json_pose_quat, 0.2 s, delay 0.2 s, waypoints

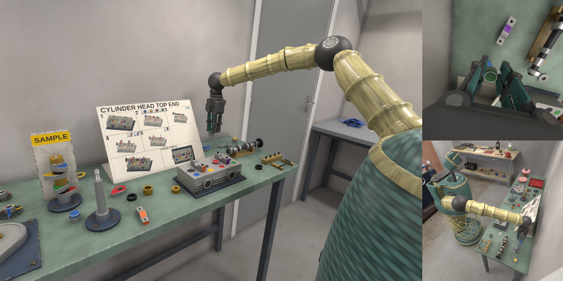R 907 -286 116, 2 0 -100, -100 4 -2, 26. Base. Camera 90 432 456, 71 -61 -35, -64 -77 5
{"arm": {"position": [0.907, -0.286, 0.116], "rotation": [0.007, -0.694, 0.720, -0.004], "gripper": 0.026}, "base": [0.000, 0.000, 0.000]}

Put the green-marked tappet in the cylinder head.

{"arm": {"position": [0.812, -0.244, 0.126], "rotation": [0.005, -0.696, 0.718, 0.003], "gripper": 0.000}}
